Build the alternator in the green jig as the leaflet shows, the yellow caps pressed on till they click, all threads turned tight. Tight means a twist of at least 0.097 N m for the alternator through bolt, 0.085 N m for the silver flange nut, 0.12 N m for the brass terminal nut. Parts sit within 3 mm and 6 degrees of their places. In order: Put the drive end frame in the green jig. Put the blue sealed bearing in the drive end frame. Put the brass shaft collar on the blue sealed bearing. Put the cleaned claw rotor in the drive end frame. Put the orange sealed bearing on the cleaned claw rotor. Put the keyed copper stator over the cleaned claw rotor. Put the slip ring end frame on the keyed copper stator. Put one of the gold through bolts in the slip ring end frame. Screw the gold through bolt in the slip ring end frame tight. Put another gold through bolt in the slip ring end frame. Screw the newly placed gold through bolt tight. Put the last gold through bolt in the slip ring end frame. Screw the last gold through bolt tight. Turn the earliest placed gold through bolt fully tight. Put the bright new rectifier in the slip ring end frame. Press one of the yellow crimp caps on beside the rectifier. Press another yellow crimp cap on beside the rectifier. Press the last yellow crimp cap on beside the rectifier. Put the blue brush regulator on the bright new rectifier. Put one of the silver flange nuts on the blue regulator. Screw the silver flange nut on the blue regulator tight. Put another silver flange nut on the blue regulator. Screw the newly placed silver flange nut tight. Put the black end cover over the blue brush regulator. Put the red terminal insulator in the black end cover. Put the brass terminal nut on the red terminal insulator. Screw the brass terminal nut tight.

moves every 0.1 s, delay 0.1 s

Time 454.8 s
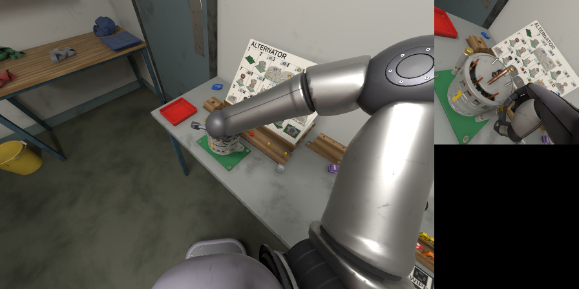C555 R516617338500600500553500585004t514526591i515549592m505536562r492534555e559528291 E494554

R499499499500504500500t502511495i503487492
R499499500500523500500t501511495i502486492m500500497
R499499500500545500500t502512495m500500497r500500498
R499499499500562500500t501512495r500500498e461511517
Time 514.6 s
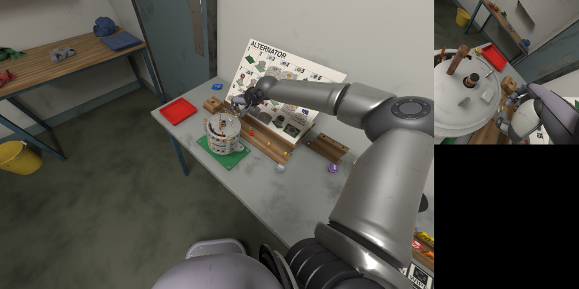C555 R524617370500600500444500583002t514529590i515550592m506537553r491536547e580550295 E494554

R497500500501523500500
R497500500501523500500
R497500500500522500500e480481500
R497500500500517499500
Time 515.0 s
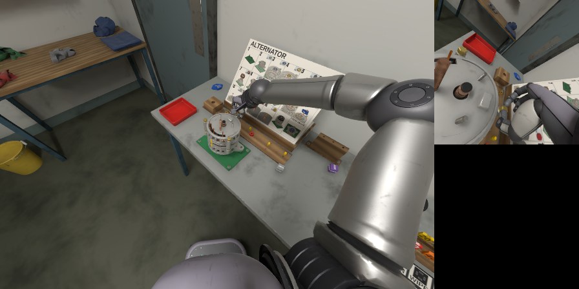C555 R524617370500600500467500595002t514530590i515550592m506537553r491536547e575543295 E494554

hold
hold
hold
R498500500500500500500
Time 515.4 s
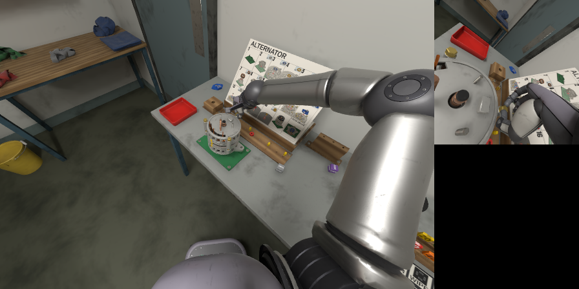C555 R525617370500600500479500598002t514530590i515550592m506537553r491536547e571539295 E494554

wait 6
Rt504521485i505477483
Rt501504498i501495498
Rt500499500i500501500
Rt500498500i500503500
Rt500496500i499505500
R498499500t500494500i499506500m500500501r500500501
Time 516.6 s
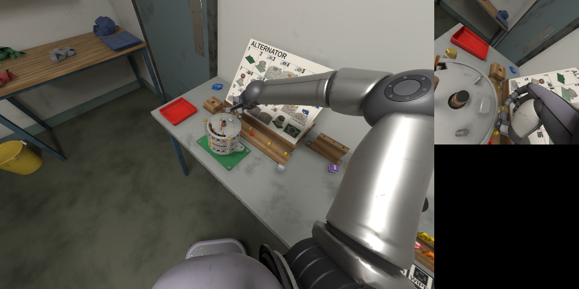C555 R525617370500600500479500598005t514527591i515552592m506537553r491536547e571539294 E494554

Rt501495500i500502500m500499505r500499504
Rt501498500m500499506r500498505
Ri500499500m500499506r500498505
Rt500501500m500500505r500499504
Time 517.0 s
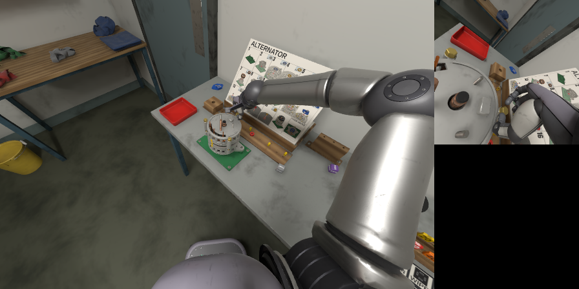C555 R524617370500600500478500598010t515523591i515555592m506536558r491534551e571539294 E494554

R499499500500494500500r500500503
R498500500500479500500e520520501
R498500501500464500500
R499500501500453500500
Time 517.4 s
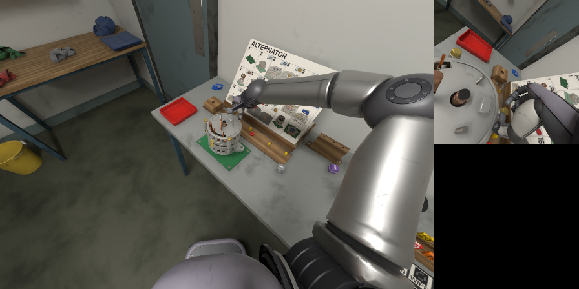C555 R524617370500600500467501595009t514524591i515555592m506536562r491534555e573541295 E494554

R500499501501449500500
R500499501501445500500
R499499500501442500500
R499499500501440500500t500501500
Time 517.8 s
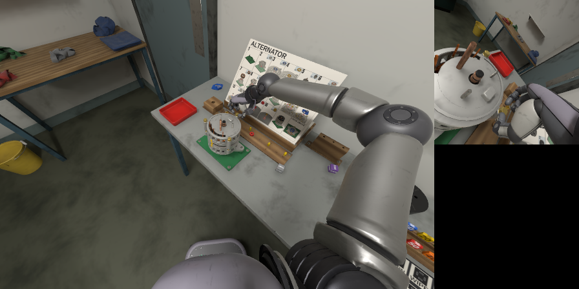C555 R524617371501600499422501563010t515523591i515555592m506536562r491534555e581555296 E494554

R498499499500441501500t500501500i500497500
R498499499501455501500t500499500i500494500
R497499498500473501500t500499500
Ri501494500
